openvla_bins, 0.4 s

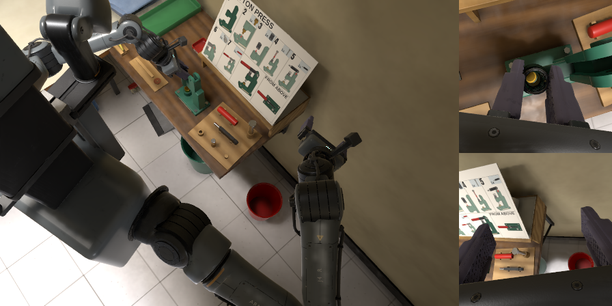R 240 -46 908, 30 -47 83, 79 61 6, 94. L -166 -301 1344, 45 20 87, 26 90 -34, 27. Base. Camera 1310, 3 -36 -93

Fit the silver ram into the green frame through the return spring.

128 128 128 128 128 128 255 127 128 126 128 128 128 115 128 128 128
